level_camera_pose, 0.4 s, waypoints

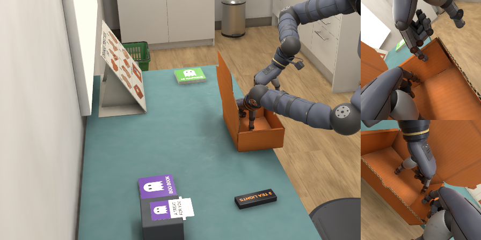R 291 875 1660, 5 99 10, -95 8 -31, 57, tips 15 -2 124, 15 96 125, 6 44 74, -10 41 67, -21 39 60. L 204 928 1581, -8 99 14, 27 15 -95, 66, tips 16 9 124, 15 -99 126, 6 -44 74, -10 -40 66, -21 -39 59. Base. Camera 952, -2 50 87, 100 4 0
R573719665505599510405508469057t500500500i500500500m500500500r500500500l500500500 L551732645492599514527515405066t500500500i500500500m500500500r500500500l500500500 B500500500

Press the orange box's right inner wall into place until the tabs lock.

R571713671505599485405501470057r500499499 L551733645492599514527516405063t499496501i499495499
